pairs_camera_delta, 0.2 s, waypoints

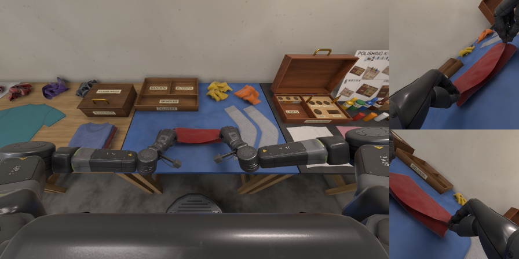R 138 37 662, -9 16 98, -18 -97 15, 0, tips 13 41 125, 21 50 126, 4 52 126, -13 47 122, -27 49 110. L -101 52 660, 12 18 98, -26 96 -14, 0, tips 14 -41 125, 20 -52 126, 3 -48 126, -13 -47 121, -28 -49 109. Base. Head 0 54. Camera 623, 0 -58 -82

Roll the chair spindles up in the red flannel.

R: position x=+0 y=+2 z=+1 rotation rx=+1.0 ry=+0.0 rz=+0.0 thumb thumb_x=+4 thumb_y=+24 thumb_z=-10 index index_x=-1 index_y=-13 index_z=-5 middle middle_x=+0 middle_y=-6 middle_z=-3 ring ring_x=+0 ring_y=+0 ring_z=+0 little little_x=+0 little_y=+0 little_z=+0 | L: position x=+0 y=+3 z=+2 rotation rx=+0.7 ry=+0.2 rz=-0.1 thumb thumb_x=+3 thumb_y=-22 thumb_z=-9 index index_x=+0 index_y=+14 index_z=-6 middle middle_x=+1 middle_y=+6 middle_z=-4 ring ring_x=+0 ring_y=+0 ring_z=+0 little little_x=+0 little_y=+0 little_z=+0 | base forward=+0 left=+0 turn_left=+0.0
